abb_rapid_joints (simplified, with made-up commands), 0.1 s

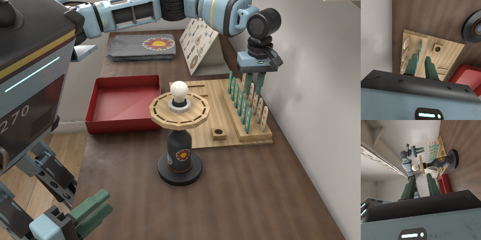R joints 76 77 -71 122 3 30 -26, 434 -174 230, 28 96 -1, 0 -1 -100, 30. L joints 128 44 -102 67 99 -88 -41, 616 374 198, 0 -1 -100, -89 -46 1, 22. Torso joints 399. Base. Camera 698 -452 695, -29 74 -61, 93 36 -1
T_ROB_R: MoveAbsJ [76.1,76.7,-70.8,122.4,3.2,29.9,-25.9], v10, fine, tool0;
T_ROB_R: g_MoveTo 29.9;
T_ROB_L: MoveAbsJ [127.7,44.3,-102.1,67.3,99.1,-88.4,-40.7], v10, fine, tool0;
T_ROB_L: g_MoveTo 21.8;
Set_torso [399.1];
Set_base [0.0,0.0,0.0];

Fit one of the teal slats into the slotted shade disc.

T_ROB_L: MoveAbsJ [126.4,44.4,-102.0,67.5,98.6,-87.3,-40.6], v60, fine, tool0;
Set_base [-0.1,0.1,0.0];
